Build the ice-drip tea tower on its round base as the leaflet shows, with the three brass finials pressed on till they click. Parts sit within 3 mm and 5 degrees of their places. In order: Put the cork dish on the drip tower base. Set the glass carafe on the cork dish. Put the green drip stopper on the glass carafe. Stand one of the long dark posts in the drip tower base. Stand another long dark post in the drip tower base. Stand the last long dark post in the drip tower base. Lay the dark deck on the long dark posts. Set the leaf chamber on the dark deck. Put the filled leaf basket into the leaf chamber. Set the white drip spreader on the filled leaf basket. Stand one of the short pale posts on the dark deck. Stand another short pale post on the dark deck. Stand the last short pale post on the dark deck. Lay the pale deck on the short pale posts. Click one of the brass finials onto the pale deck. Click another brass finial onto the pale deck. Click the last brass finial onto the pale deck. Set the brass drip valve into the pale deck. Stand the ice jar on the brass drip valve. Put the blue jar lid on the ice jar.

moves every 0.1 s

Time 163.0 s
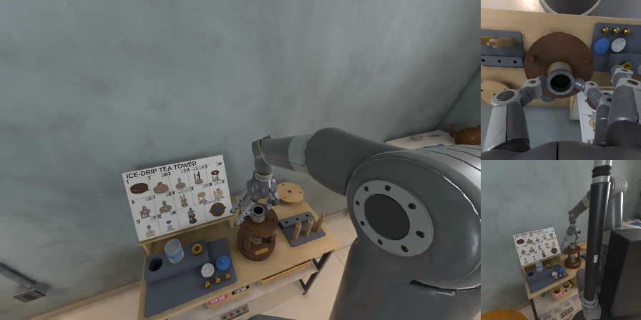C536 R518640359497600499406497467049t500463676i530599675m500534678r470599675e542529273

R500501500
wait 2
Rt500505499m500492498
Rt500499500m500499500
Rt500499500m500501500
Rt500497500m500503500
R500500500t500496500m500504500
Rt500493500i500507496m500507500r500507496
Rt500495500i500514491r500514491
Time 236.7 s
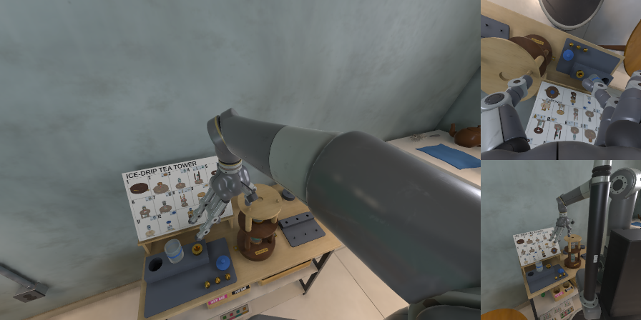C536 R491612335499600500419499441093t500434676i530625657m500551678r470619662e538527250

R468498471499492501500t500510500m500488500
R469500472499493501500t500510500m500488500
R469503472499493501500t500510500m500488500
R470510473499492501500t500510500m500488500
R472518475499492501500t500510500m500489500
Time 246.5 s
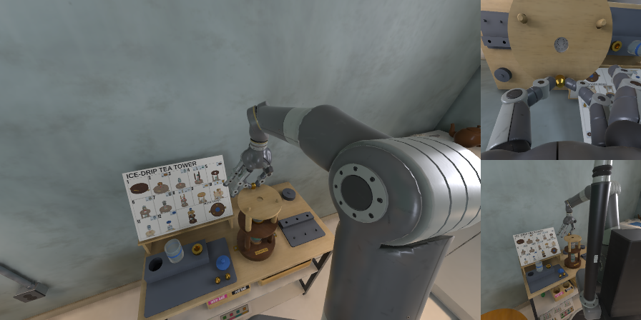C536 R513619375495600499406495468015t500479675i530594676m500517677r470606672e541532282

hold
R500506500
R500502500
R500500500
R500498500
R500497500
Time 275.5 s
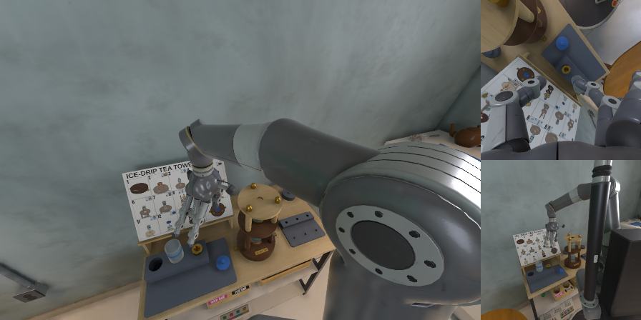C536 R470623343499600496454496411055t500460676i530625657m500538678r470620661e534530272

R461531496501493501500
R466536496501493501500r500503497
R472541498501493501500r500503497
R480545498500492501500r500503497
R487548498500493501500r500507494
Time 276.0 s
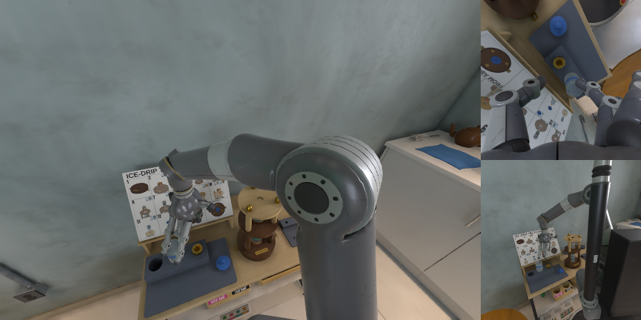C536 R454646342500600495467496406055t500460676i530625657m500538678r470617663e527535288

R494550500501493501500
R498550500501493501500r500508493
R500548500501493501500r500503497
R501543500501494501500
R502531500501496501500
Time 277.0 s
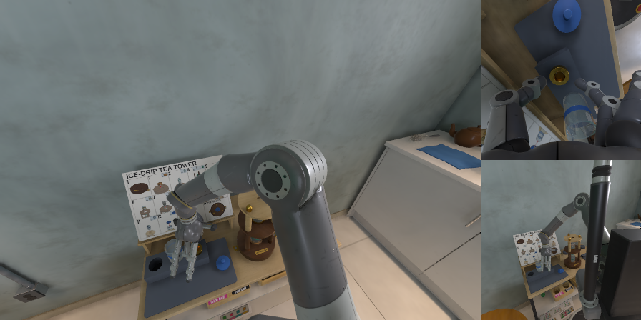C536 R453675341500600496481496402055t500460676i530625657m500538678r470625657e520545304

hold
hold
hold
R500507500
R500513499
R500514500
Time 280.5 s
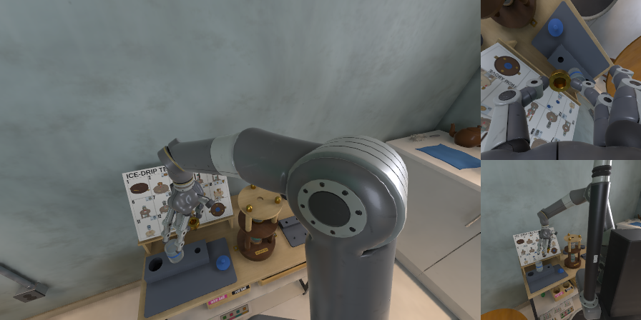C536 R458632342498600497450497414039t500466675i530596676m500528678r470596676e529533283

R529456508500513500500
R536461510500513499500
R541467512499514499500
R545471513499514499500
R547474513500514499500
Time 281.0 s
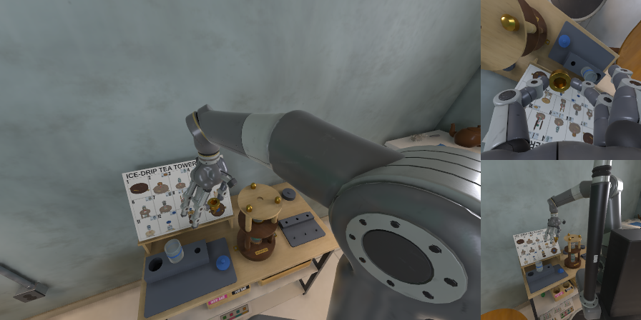C536 R479612348497600498429496429039t500466675i530594676m500528678r470595676e535529270

R547474513500513499500
R547474513499513499500
R548475514499514499500
R548476514500514499500
R548477514500513499500
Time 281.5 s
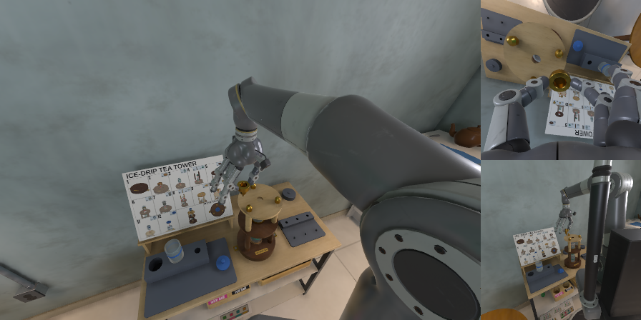C536 R505598355496600499414496450039t500466675i530594676m500528678r470595676e539528263

R544490512500513499500
R537512510499513499500
R525523507499510499500
R511522504500507500500
R502514500
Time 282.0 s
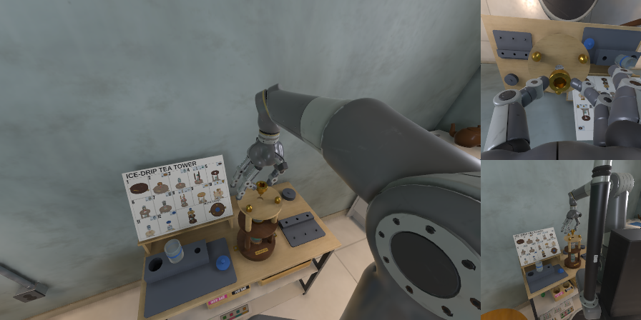C536 R519605359496600498406496467039t500466675i530594676m500528678r470595676e541528263

R500507499501501499500
R500503500
hold
hold
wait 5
R499503500
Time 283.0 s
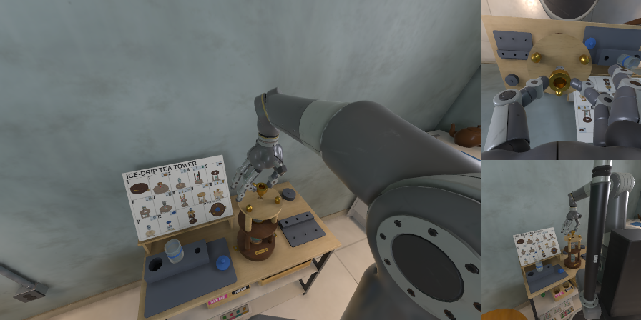C536 R519606359497600499406497467039t500466675i530594676m500528678r470595676e540528263

R498507500
R499508500
R500506500
R500507500
R500510500
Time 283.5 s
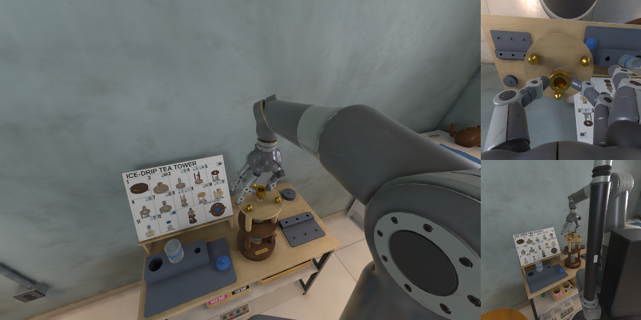C536 R518611359497600499406497467039t500466675i530594676m500528678r470595676e541528264

R500514500
R500517500
R500516500
R500512500
R501507499
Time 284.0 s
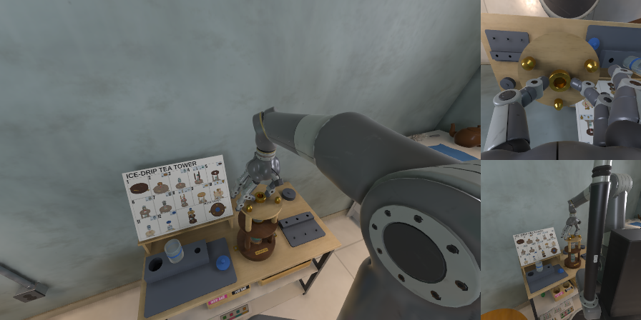C536 R518619359497600499405497467039t500466675i530594676m500528678r470595676e541528266

R500504499
R500501500
R500501500
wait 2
Rt500506499m500491498
Rt500501500m500499500
Rt500498500m500501500
Rt500497500m500502500
Rt500496500m500503500
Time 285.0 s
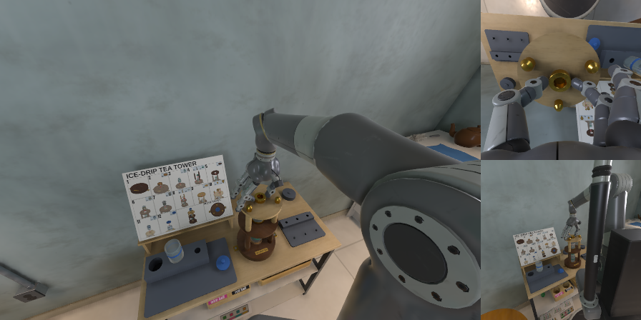C536 R518619359497600499406497467043t500465675i530594676m500531678r470595676e541528265

Rt500491500i500509496m500510500r500508496
Rt500483500i500519490m500515499r500517491
Rt500482500i500520488r500519489
Rt500484500i500516489m500507500r500516489
Rt500489500i500512490r500512491
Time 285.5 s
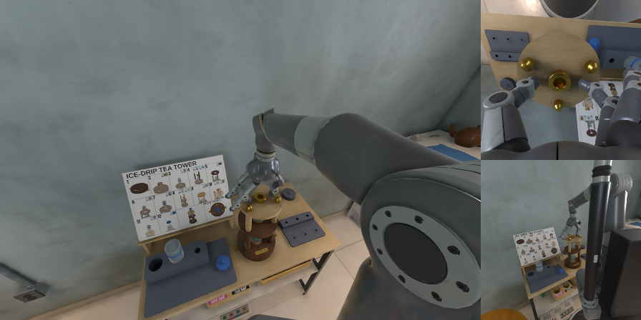C536 R518619359497600499406497467076t500447675i530617663m500545678r470616664e541528265

R500500500i500509493r500510492
R500499500t500497500
R500494500t500501501i500503498r500503497
R499486500t500508501
R493478498t500509501r500501499
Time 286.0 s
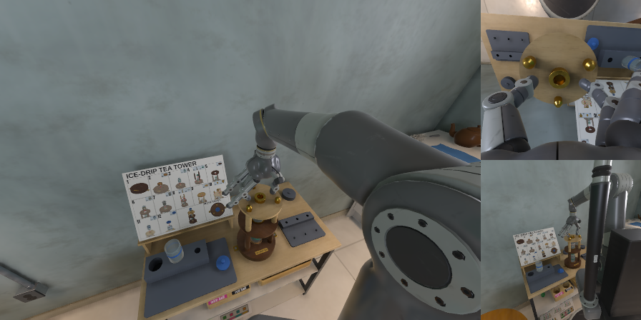C536 R518615359497600499406497467076t500446676i530625657m500546678r470624658e541528265

R482472495t500508500
R469478491
R458494488
R453508487
R452513486
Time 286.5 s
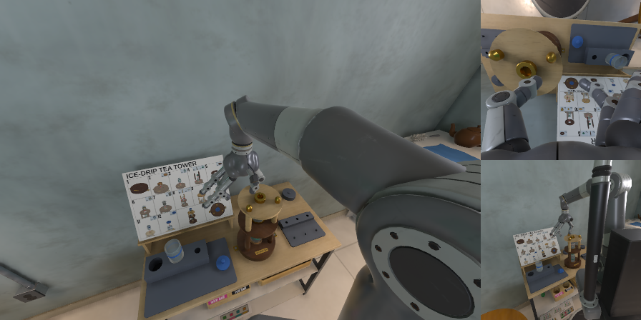C536 R497610353498600499405497468070t500452676i530625657m500546678r470625657e539528264

R453514486
R453514486
R453515486
R453514487
R453514487
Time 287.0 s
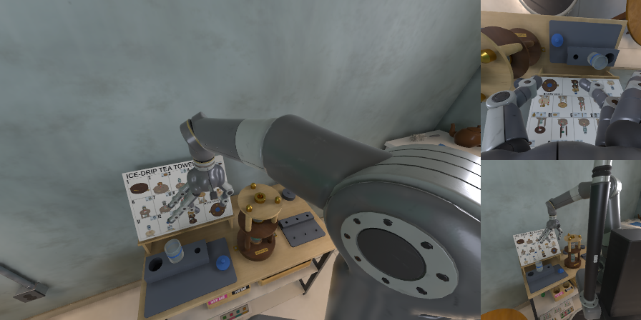C536 R471618346498600499405498468070t500452676i530625657m500546678r470625657e535529271

R452514486
R453514486
R453515487
R455520487
R458526488
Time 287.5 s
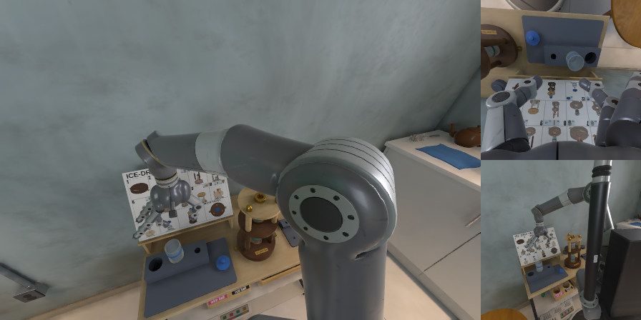C536 R445628338498600499405498468070t500452676i530625657m500546678r470625657e526533283

R465533490
R473540492
R482544495
R490544497
R496537499
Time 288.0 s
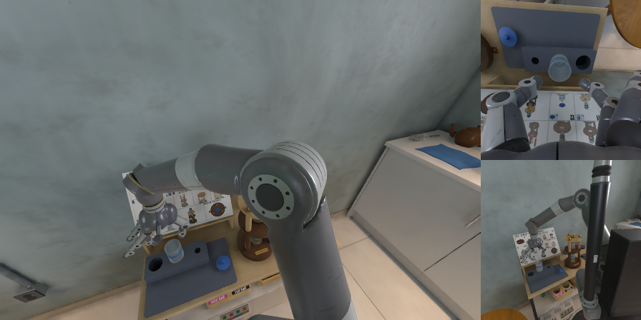C536 R433651334498600499405498468070t500452676i530625657m500546678r470625657e516541294

R500525500
R501514501
R501506501
R501503500500500500500
hold
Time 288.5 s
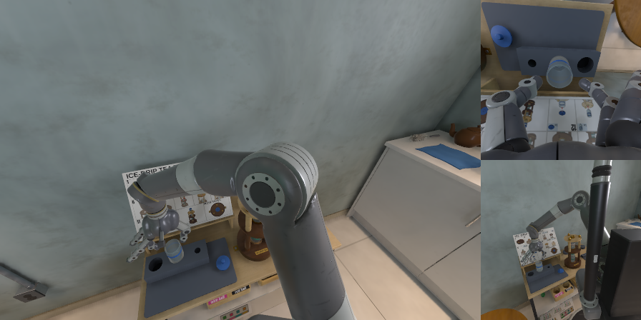C536 R433657335497600499405497467070t500452676i530625657m500546678r470625657e514543296

hold
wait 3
R500509500
R500517501
R500519501
R501515500
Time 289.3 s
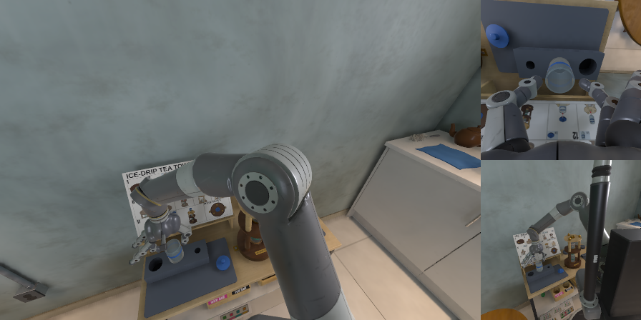C536 R433663335498600499405497468070t500452676i530625657m500546678r470625657e512544298

R501509499
R500505500
hold
hold
hold
Rt500505500m500495500
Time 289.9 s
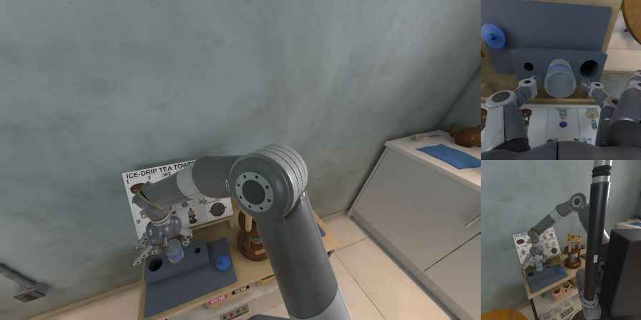C536 R433665335497600499405497467070t500452676i530625657m500546678r470625657e511545299

hold
Rt500505500m500495500
Rt500505500m500495500
Rt500505500m500495500
Rt500505500m500495500
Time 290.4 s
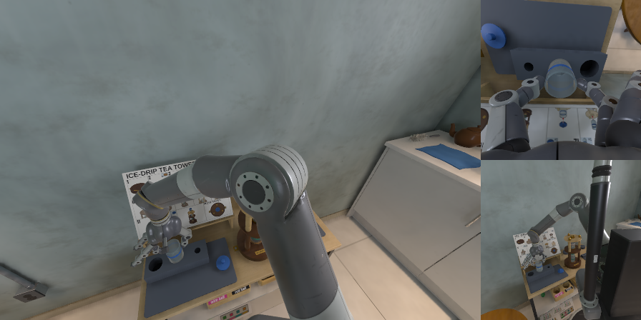C536 R433665335497600499405497467057t500459676i530625657m500539678r470625657e511545299

Rt500501500m500498500
Rt500505499i500498501m500491498r500497502
Rt500511498i500495505m500483496r500493506
Rt500514496i500493506m500478494r500493506
R500495500i500492506r500492506
R500486500t500515497i500492506m500478495r500492506
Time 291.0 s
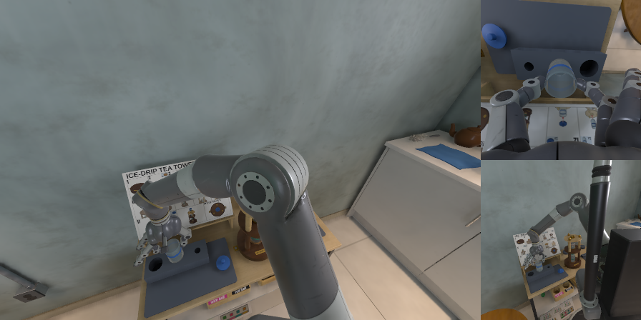C536 R433664335497600499405497467053t500460675i530615665m500537678r470615665e512545299

R500473500i500492506r500492506
R501461499i500492505m500478494r500492505
R502452500i500492505r500492505
R504448501i500492505r500492505
R509448503i500492504r500492505
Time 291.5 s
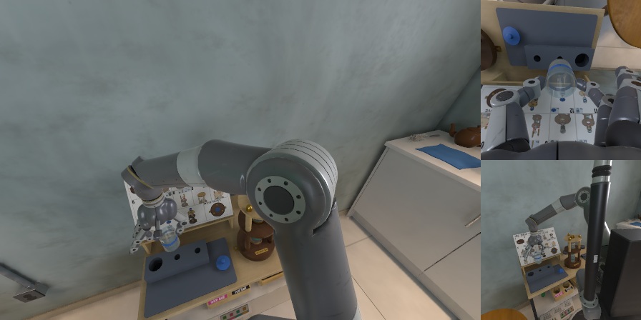C536 R434640335497600499406497467053t500461676i530604672m500537678r470603672e518539291

R516449505
R524453507
R533458510i500495502r500499500
R540465512
R544470513
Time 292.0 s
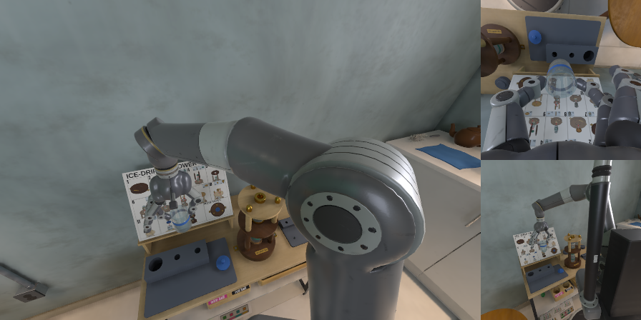C536 R451617340496600500406497467053t500461676i530596676m500537678r470599675e528532279

R546474514r500498501
R547475514
R548476514
R549476514
R549476514
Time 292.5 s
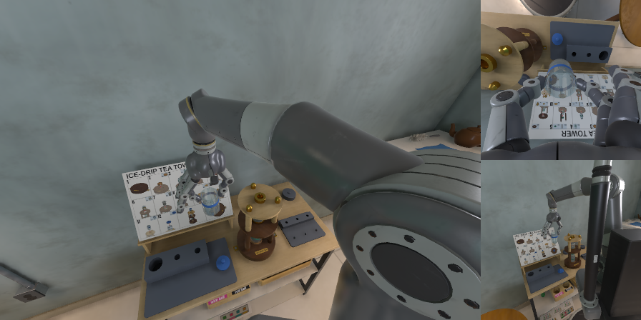C536 R477603347496600499406496467053t500461676i530595676m500537678r470597676e535529268

R548476514
R548476514
R548476515
R548476515
R548476514
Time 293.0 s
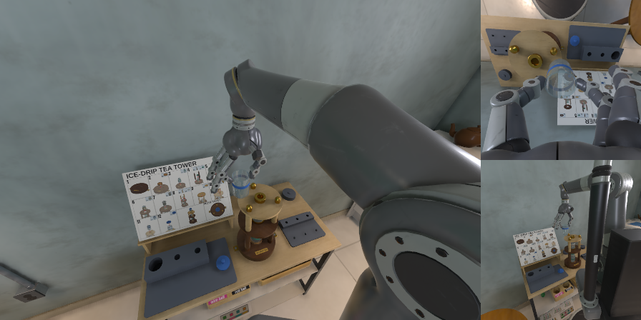C536 R503589355496600499406496467053t500461676i530595676m500537678r470597676e539528263

R546485513
R541501512
R530512509
R514516505
R503513501
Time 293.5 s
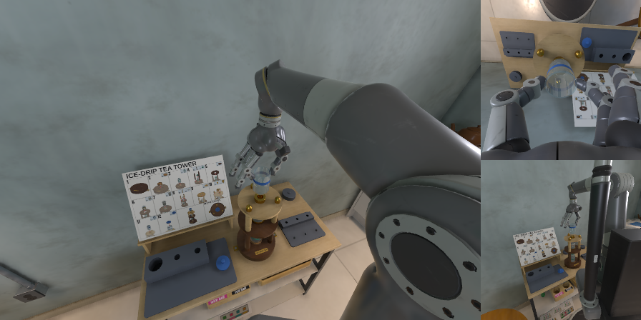C536 R519592359497600499405497467053t500461676i530595676m500537678r470597676e540528263

R500507500
R500503499
hold
hold
hold
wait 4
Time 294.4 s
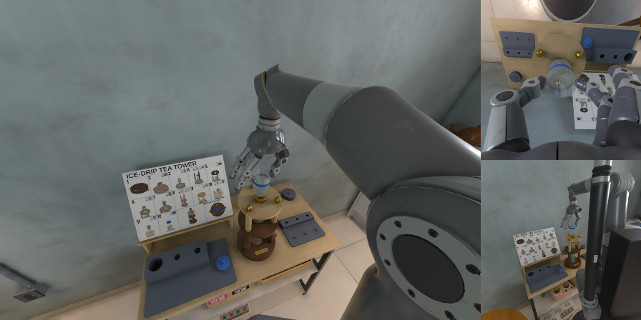C536 R519593359497600499405497467053t500461676i530595676m500537678r470597676e540528263

R501503501
R501506501
R500506500
R500505499
R500505499
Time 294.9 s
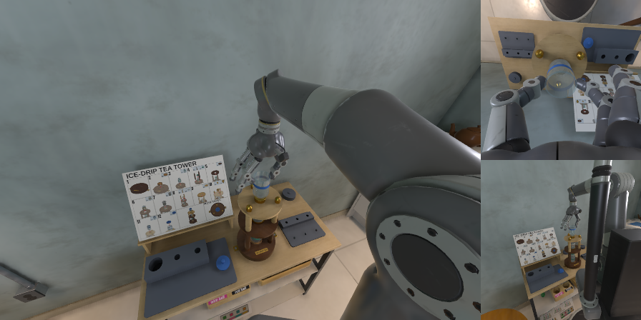C536 R519596359497600499405497467053t500461676i530595676m500537678r470597676e540528263

R500505500
R500505500
R500506500
R500505500
R500503500
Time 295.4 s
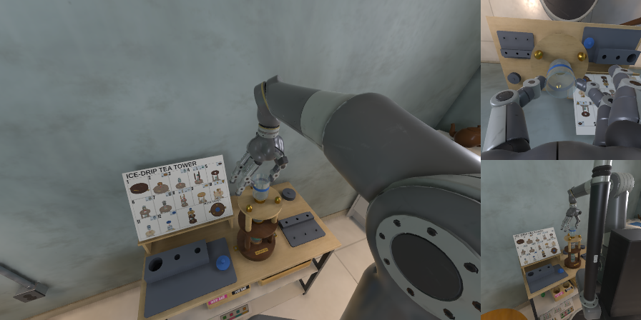C536 R519599359497600499405497467053t500461676i530595676m500537678r470597676e540528263

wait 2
Rt500507499m500489498
Rt500500501m500499500
Rt500499500m500501500
Rt500497500m500502500
Rt500496499m500503500
R500500500t500494500i500508496m500507500r500508496
Rt500495500i500517491m500506500r500516490
Ri500517490m500504500r500516490
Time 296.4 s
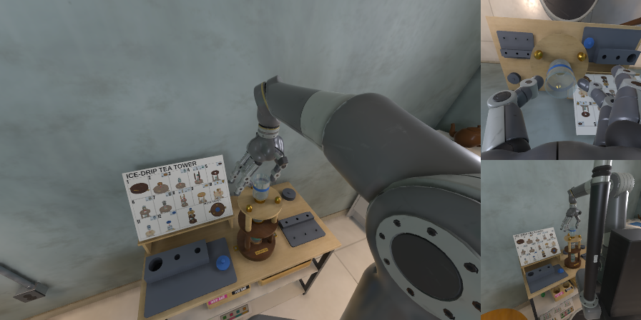C536 R519599359497600499405497467067t500454676i530603672m500544678r470604672e540528263

Ri500516489r500516489
Ri500514490r500513490
Rr500510492
R500499500i500506495
R500494500i500502498
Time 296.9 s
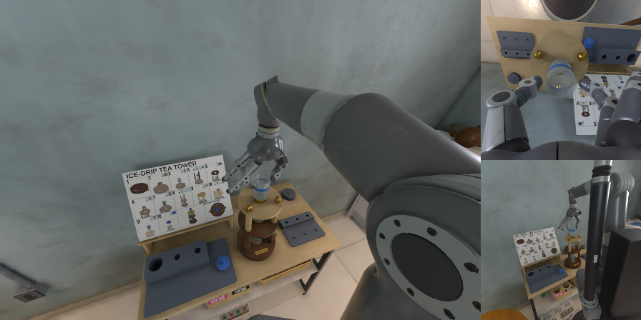C536 R519599359497600499405497467069t500453676i530623658m500545678r470623658e540528263

R500486499500499500500i500502498
R496477496i500504496r500501499
R489468492500498500500
R479470486500497500500
R468483478i500504496
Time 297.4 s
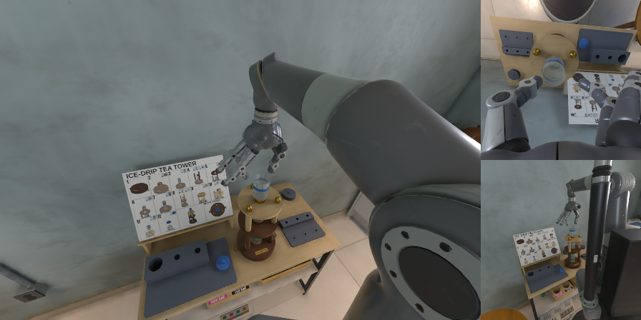C536 R514586356497600500407497464069t500453676i530622659m500545678r470624657e540528261

R461497473499498500500i500503497
R459507472499497501500
R461515473499497501500
R463521474499497501500
R466527477500497501500
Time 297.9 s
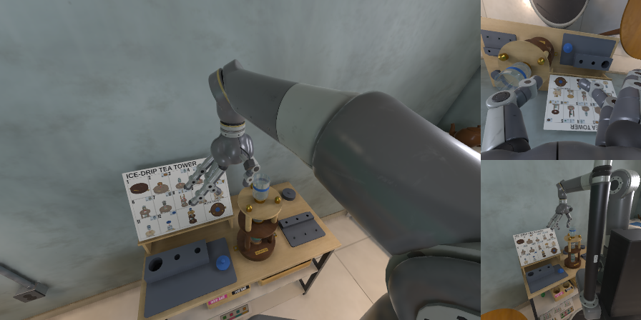C536 R492591341497600498408496460069t500453676i530621660m500545678r470624657e538527254

R471534480500497501500i500503497
R479541485500497501500
R486546490500497501500
R493549495500497501500i500503497
R497550498500497501500
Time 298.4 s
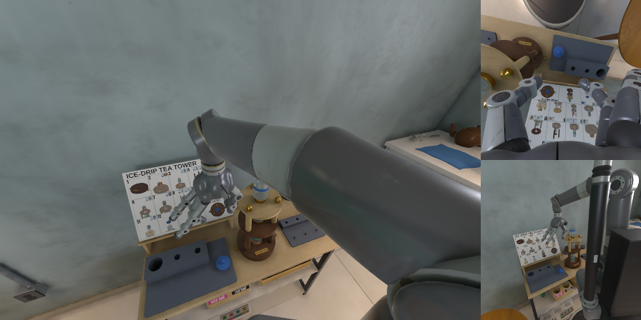C536 R481614333497600498411496455069t500453676i530620661m500545678r470625657e537527254

R500550500500498501500
R501551501500498501500i500503497
R501551501500497501500
R501551501501497501500i500503497
R501551500501497501500i500503497
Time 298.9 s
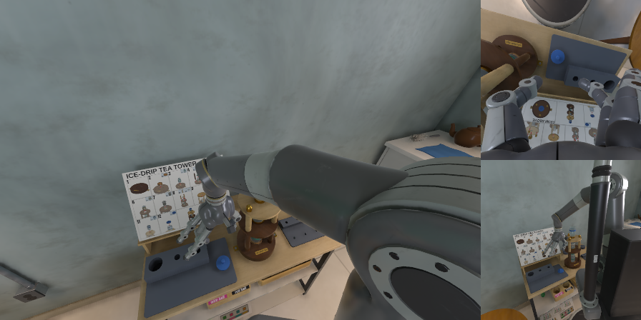C536 R481643333497600497413495451069t500453676i530618663m500545678r470625657e536528265

R502550500500497501500i500503497
R501550501500497501500
R501551501501498501500i500505496
R501550501501498501500i500506495
R501546501501497501500
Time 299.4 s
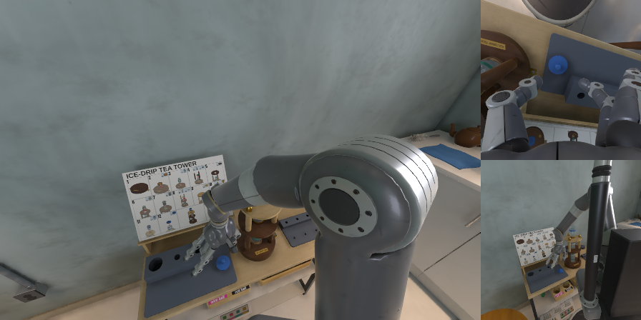C536 R481671333496600496416495447069t500453676i530618663m500545678r470625657e532533284

R501537501i500505496
R501524501501499501500i500505496
R502514500500499501500i500505496
R501507500i500504496
R500503500
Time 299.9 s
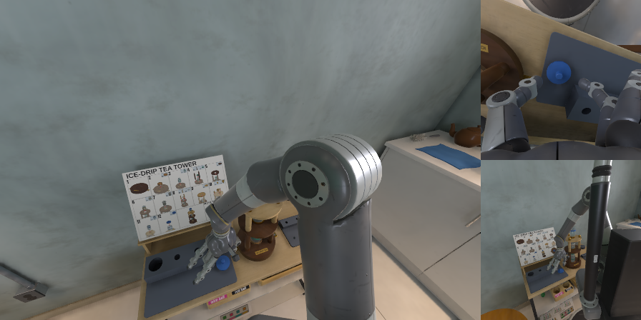C536 R481684333495600496417494444069t500453676i530622659m500545678r470625657e530537294

Ri500503497
Ri500503497
hold
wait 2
R500501500t500508500m500492500
R500503500t500512500m500488500
